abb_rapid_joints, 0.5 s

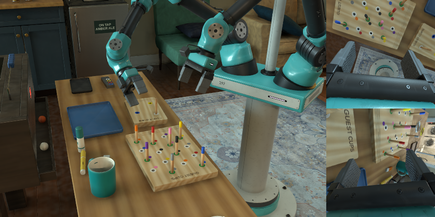R joints 9 47 82 40 50 -22, 694 -234 126, 20 74 -65, 17 62 76, 94. L joints -25 39 104 -46 26 -141, 681 9 242, 40 -16 -90, -36 -93 0, 94. Camera 1605 619 709, -70 -56 -45, -62 78 0
T_ROB_R: MoveAbsJ [8.8,46.7,82.4,40.0,50.4,-21.8], vmax, fine, tool0;
T_ROB_R: g_MoveTo 93.6;
T_ROB_L: MoveAbsJ [-24.8,39.2,104.0,-45.8,25.9,-140.8], vmax, fine, tool0;
T_ROB_L: g_MoveTo 93.9;

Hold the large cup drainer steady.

Stop;
